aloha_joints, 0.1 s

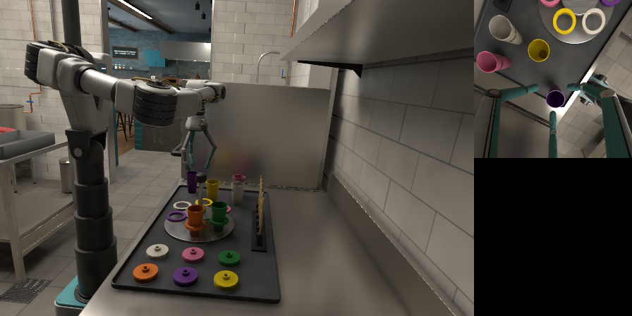R joints 77 22 -82 103 -102 95 78, 416 35 125, 0 0 -100, -100 -2 0, 70, tips 0 -41 199, 36 20 200, -36 21 200. Torso joints 453. Base. Camera 639 -1026 462, -6 96 -26, 100 8 6
[1.344, 0.385, -1.439, 1.797, -1.779, 1.661, 1.368, 0.40, 0.000, -0.041, 0.199, 0.036, 0.020, 0.200, -0.036, 0.021, 0.200, 0.453, 0.000, 0.000, 0.000]

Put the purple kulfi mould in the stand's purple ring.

[1.335, 0.351, -1.444, 1.818, -1.784, 1.665, 1.422, 0.40, 0.000, -0.041, 0.199, 0.036, 0.020, 0.200, -0.037, 0.021, 0.200, 0.453, 0.000, 0.000, 0.000]
